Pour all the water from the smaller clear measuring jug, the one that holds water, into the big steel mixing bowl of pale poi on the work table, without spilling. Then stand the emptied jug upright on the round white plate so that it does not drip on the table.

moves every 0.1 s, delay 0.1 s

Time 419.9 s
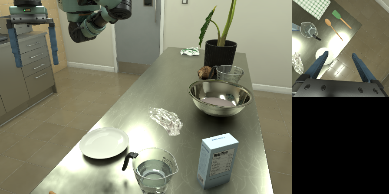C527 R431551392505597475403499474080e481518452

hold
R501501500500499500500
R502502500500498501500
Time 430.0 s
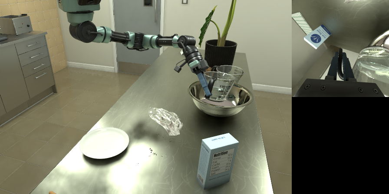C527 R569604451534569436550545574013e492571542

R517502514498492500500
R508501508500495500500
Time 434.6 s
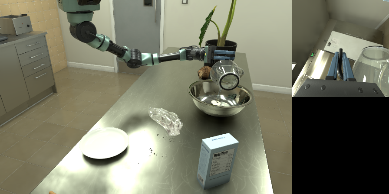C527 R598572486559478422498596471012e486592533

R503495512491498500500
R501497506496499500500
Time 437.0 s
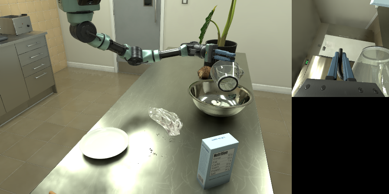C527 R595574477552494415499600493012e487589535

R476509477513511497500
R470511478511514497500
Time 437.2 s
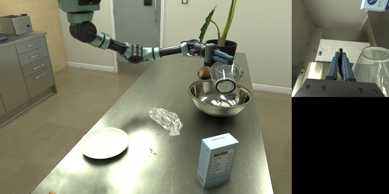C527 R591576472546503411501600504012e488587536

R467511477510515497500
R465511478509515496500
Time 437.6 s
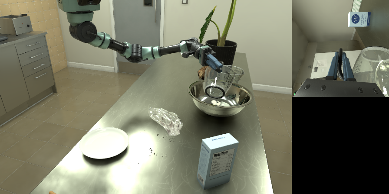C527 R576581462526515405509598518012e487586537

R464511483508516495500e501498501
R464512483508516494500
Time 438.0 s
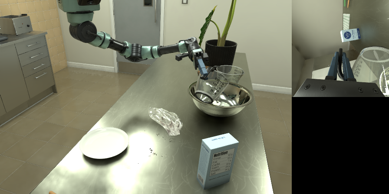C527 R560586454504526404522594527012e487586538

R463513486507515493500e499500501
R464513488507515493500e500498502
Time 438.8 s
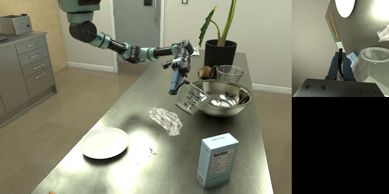C527 R526599443469548418558578523012e486588538

R464512494503515491500
R464511496503515490500
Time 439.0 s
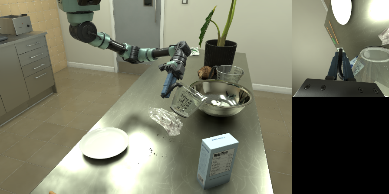C527 R519601442464551422564575519012e486588538

R464511497502515490500
R464511497501515490500
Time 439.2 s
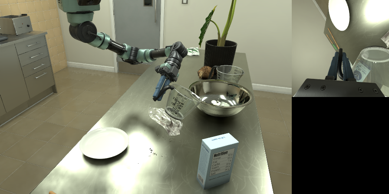C527 R511603441459555427571569513012e485589537

R463512498501516490500e497503500
R464512499501516490500e497502501
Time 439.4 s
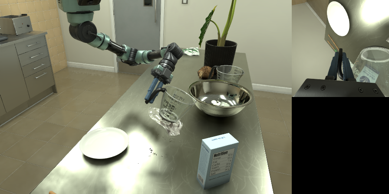C527 R503606440455559433577563504012e484591537

R464512500500515490500e496504501
R463513500499515491500e494506501
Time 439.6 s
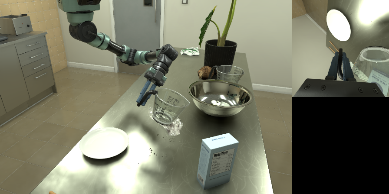C527 R495609440452563439582557495012e484591537

R463512501498515491500e494507500
R464512502498516490500e493508501
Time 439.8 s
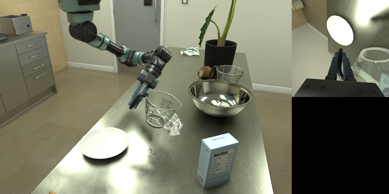C527 R485612440449566445585550482012e481594538

R464512503497516490500e493507501
R463512504497515491500e492506502
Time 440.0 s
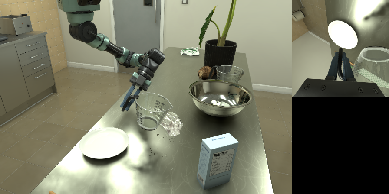C527 R478614440449569449586544473012e481594537

R462512504497515492500e492507502
R461514505496516493500e492507501
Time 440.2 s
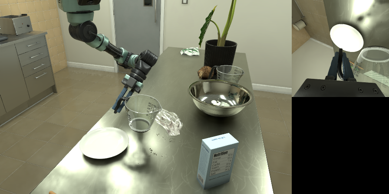C527 R470617441447571453585538463012e479596538

R459515507497517494500
R457516509498518496500
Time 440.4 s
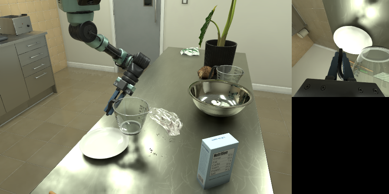C527 R461621442445572458581533451012e477598538

R458518510498517498500
R463521509498514499500
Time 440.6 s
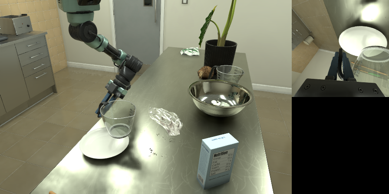C527 R449626445441573466572530438012e475600538

R471522507499511499500
R483522505500507499500
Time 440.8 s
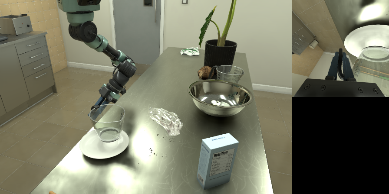C527 R443629446439573470568529432012e474600538

R494521502500503500500
R499516501500501500500
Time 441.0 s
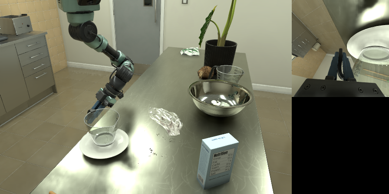C527 R440634447438573473565529429012e473601538

R500510500
R501506500
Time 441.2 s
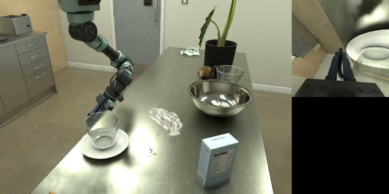C527 R440638447437573473564529429012e472601538

hold
hold
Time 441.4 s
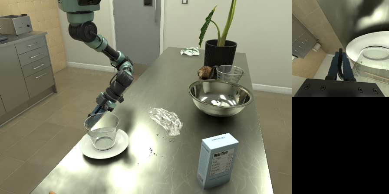C527 R440638447438573473564528429012e472601539

R501502500501499500517
hold
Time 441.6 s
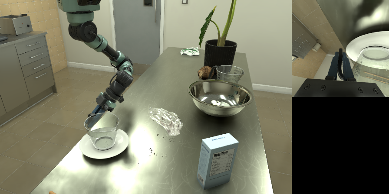C527 R440638447438573473564528429012e472601539

R500501500500500500500
hold
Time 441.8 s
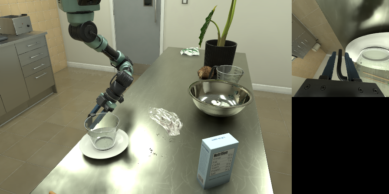C527 R440639447438573473565529429029e472601539

R500499500
R501498500
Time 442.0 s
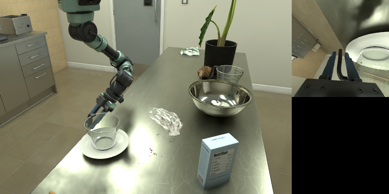C527 R440639447438573473565528429029e472601539

R503497501
R506493503
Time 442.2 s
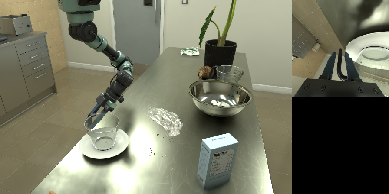C527 R441638447438573473565529429029e472601539

R510488504
R514483506
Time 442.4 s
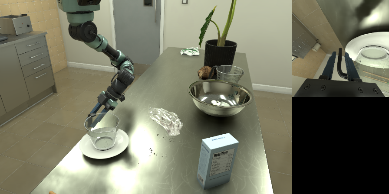C527 R442636448438573473565528429029e472601539

R516480507
R519477508
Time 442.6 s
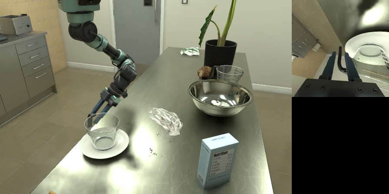C527 R446632449438574473565528429029e474599540

R520473509
R519468508
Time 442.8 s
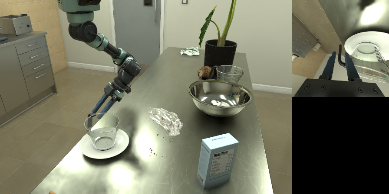C527 R450627451438574473565528429029e475597541

R516465507
R512465505
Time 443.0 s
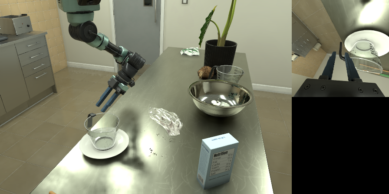C527 R454619453438574473565528429029e478595541

R509468504500500500540
R505479502500500501540
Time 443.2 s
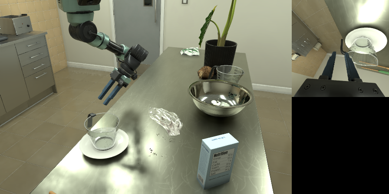C527 R457611454438574473565528429029e481591541

R502489501500500501540
R501496500500500500535
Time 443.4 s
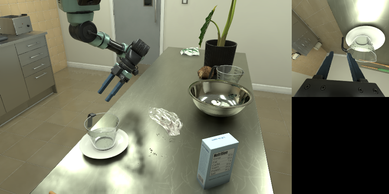C527 R458608455438573473565529429053e483589540

hold
hold
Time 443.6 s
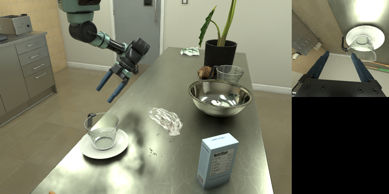C527 R458607455438574473565528429080e484589540

hold
hold
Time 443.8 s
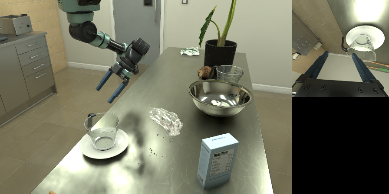C527 R458607455438574473565528429080e484589540

hold
hold
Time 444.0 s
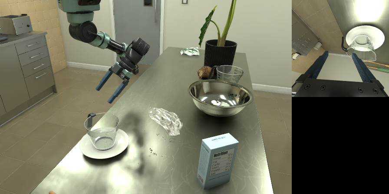C527 R458607455438574473565528429080e484589540

hold
hold
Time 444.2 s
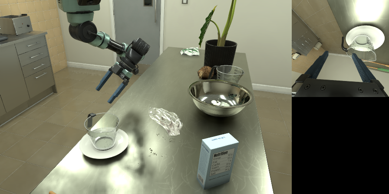C527 R458607455438574473565528429080e483589540

hold
hold
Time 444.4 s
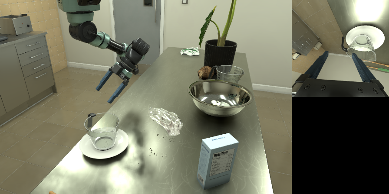C527 R458607455438574473565528429080e483589540

hold
hold
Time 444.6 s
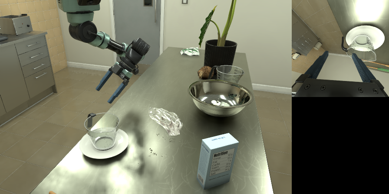C527 R458607455438574473565528429080e483589540

hold
hold
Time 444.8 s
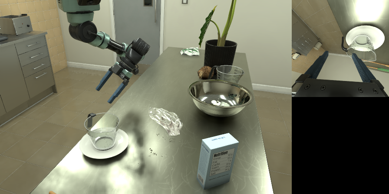C527 R458607455438574473565528429080e483589540

hold
hold
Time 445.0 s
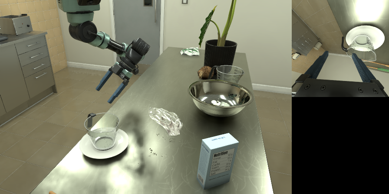C527 R458607455438574473565528429080e483589540

hold
hold
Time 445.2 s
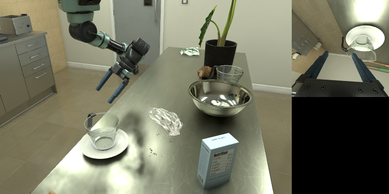C527 R458607455438574473565528429080e483589540

done
